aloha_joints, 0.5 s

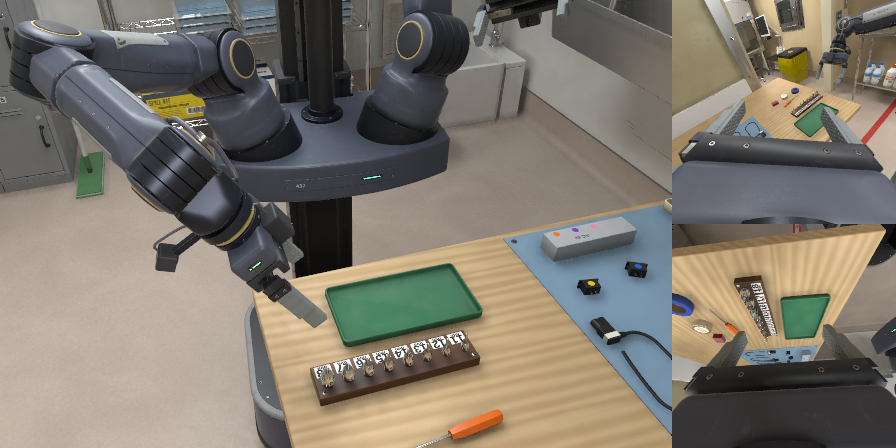R joints 32 58 60 73 144 -72 109, 564 -126 132, -4 55 -83, -100 -8 0, 110. L joints 22 -40 -21 141 60 57 49, 300 249 332, 85 -48 -20, -52 -78 -34, 110. Torso joints 529. Camera 1107 -177 625, -79 14 -60, 19 98 -2
[0.381, -0.697, -0.365, 2.459, 1.044, 0.996, 0.854, 1.00, 0.559, 1.018, 1.054, 1.277, 2.513, -1.255, 1.901, 1.00, 0.529]

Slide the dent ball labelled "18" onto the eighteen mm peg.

done
